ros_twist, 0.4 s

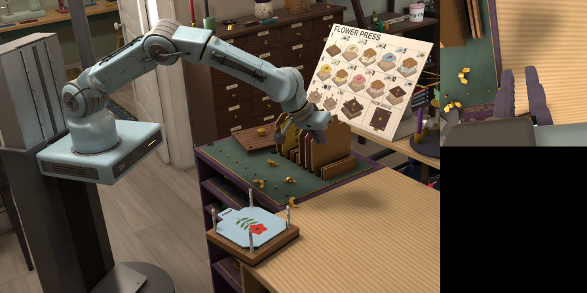R 790 50 179, 38 25 -89, 86 -45 24, 13. Base. Camera 1143 -1207 788, -42 80 -42, 90 42 -10

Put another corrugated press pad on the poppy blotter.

twist: {linear: {x: -0.020, y: 0.256, z: 0.074}, angular: {x: 0.22, y: 0.45, z: -0.28}}
gripper: {position: 0.013}
cmd_vel: {linear: {x: 0.000, y: 0.000}, angular: {z: 0.000}}
